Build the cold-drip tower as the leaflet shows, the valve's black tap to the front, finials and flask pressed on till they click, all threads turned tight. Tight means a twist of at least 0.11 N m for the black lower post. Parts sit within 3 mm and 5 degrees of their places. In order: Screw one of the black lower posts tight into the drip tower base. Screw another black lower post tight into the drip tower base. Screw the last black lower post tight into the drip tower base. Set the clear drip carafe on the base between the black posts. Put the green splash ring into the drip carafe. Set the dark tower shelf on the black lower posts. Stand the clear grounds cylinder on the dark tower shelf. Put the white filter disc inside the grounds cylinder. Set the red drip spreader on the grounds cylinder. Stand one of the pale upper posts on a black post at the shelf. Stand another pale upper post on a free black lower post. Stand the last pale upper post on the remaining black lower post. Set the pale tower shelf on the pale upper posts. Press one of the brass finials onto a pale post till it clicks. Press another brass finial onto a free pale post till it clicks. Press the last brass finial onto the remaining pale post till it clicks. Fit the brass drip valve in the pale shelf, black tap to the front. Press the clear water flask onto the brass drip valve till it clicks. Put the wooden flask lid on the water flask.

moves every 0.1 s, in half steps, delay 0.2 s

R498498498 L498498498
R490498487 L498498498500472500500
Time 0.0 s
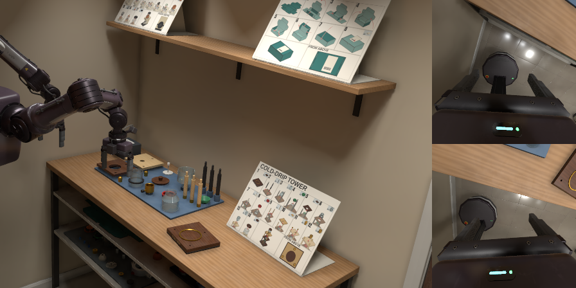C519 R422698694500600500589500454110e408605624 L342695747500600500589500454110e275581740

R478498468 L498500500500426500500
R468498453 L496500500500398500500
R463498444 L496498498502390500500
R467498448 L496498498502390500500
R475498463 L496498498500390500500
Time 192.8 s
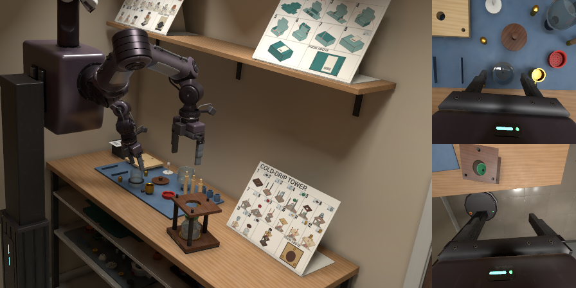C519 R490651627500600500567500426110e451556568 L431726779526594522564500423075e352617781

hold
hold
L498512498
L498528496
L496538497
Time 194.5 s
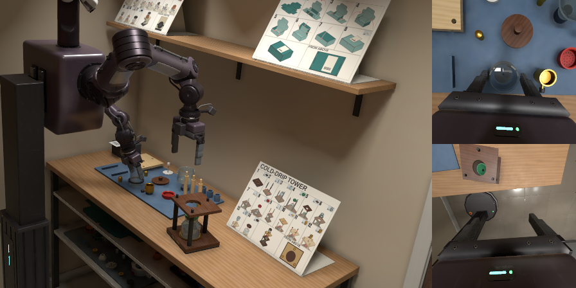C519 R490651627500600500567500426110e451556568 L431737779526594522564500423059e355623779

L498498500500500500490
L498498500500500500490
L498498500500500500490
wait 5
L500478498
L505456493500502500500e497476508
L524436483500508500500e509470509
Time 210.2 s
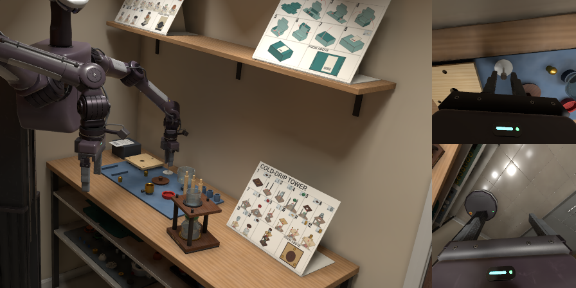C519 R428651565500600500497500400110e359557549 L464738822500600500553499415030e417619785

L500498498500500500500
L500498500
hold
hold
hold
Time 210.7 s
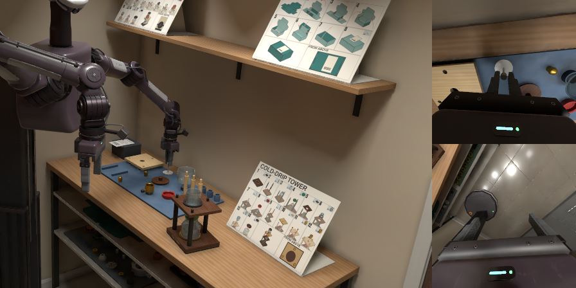C519 R428651565500600500497500400110e359557549 L464738822500600500553500415012e418620784

hold
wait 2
L498474496
L497446494
L502422482500504500500
L506412463500508500500e465442526
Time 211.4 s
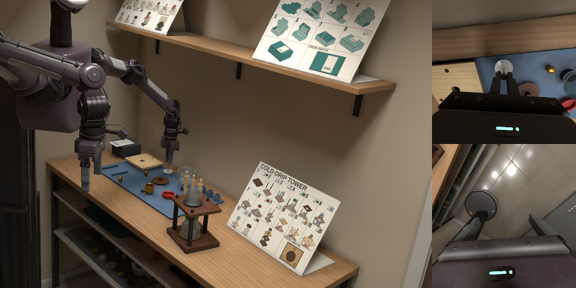C519 R429651565500600500497500400110e359557549 L464732822500600500554500416012e415615787

L511414442500514500500e466446520
L515426426500518500500
L518442415500520500500
L519452409498522502500
L523460405498524502500
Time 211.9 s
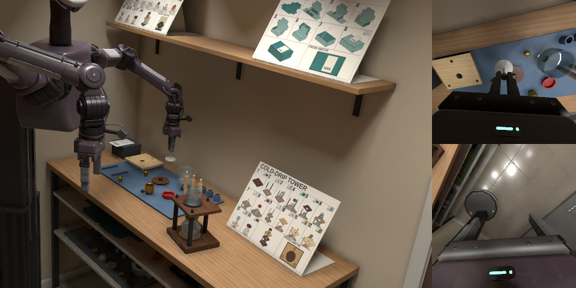C519 R428651565500600500497500400110e359556549 L467712805501600501541500409012e405603793

L522468403500524500500
L522474401500524500500
L522474399500524500500
L522474399500524500500
L522476399498524500500e541494485
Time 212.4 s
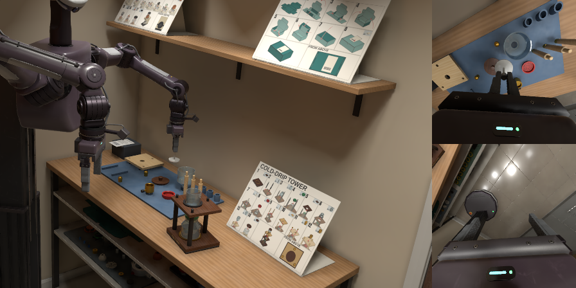C519 R428651565500600500497500400110e359556549 L474703779500600500519500402012e408602792

L522476401498524500500
L522474401500526500500
L522476401500526500500
L520478401500524500500
L522476401500524500500
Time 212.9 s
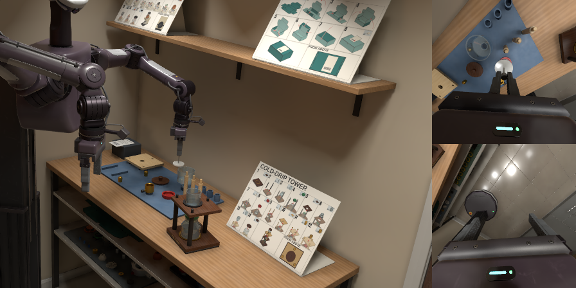C519 R428651565500600500497500400110e359557549 L480697751500600500495500400012e421601786

L522474401500524500500e563492454
L522474401498524500500e564478448
L520476401498524500500e564470442
L520478401500524500500e563464434
L522476401500524498500e561456422
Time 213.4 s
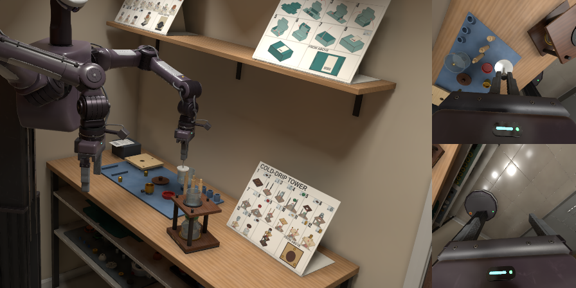C519 R428651564500600500497500400110e359556549 L487691723500600500473500404012e438597773

L522474403500524498500e555466419
L522474403500526500500e548478418
L521478403500526500500e544478410
L522478403498524498500e535472409
L521482405498524498500
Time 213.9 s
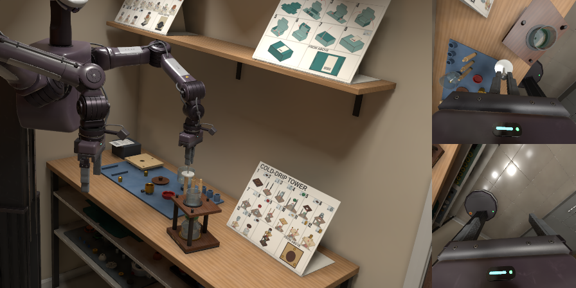C519 R428651564500600500497500400110e359557549 L493684695500600500450500413012e452588751

L521486407500524500500
L516496419500520500500
L514504436500516498500
L508514463500510498500
L502520484498504500500
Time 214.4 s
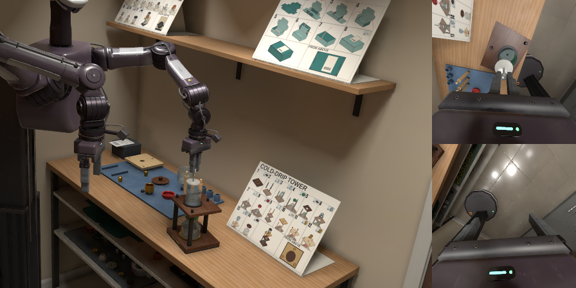C519 R428651564500600500497500400110e359556549 L499682671500600500434500425012e457587728

L500514498498502500500
hold
hold
hold
hold
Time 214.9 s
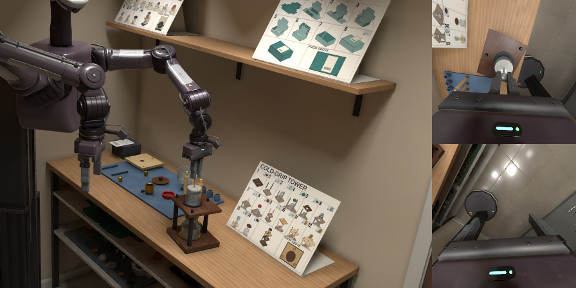C519 R428651565500600500497500400110e359556549 L499685669500600500432500426012e458589726

hold
L497498504
L497498506
hold
hold
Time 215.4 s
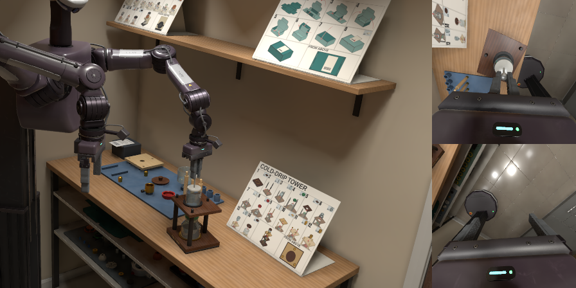C519 R428651564500600500497500400110e359556549 L499685669500600500432500426012e458589726

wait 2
L496502502
L496504502
L496508502
L498510502
L498510502
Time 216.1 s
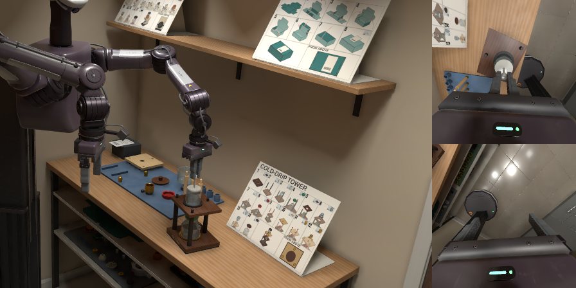C519 R428651564500600500497500400110e359556549 L499686669500600500432500426012e458590726

L498508502
L496508502
L496510502
L496510502
L498508502
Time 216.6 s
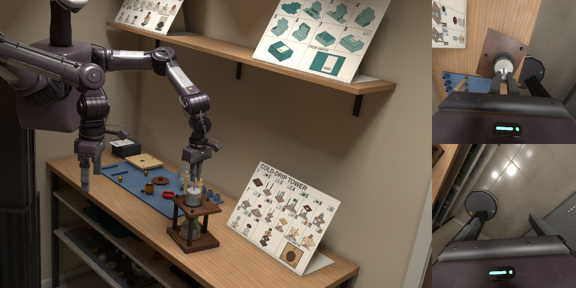C519 R428651564500600500497500400110e359556549 L499689669500600500432500426012e458591725

L498508502
L496510502
L496510502e501502492
L498510504
L498508502
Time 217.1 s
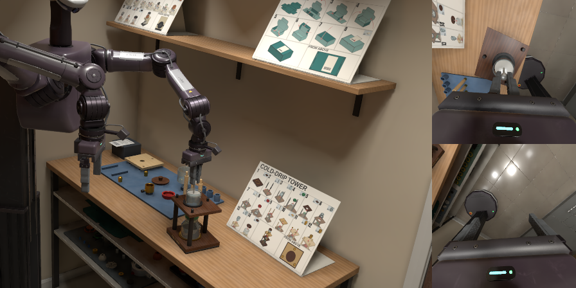C519 R428651564500600500497500400110e359556549 L499692669500600500432500426012e458593725

L496510502
L498508502
L498508502
L496508502
L496510502
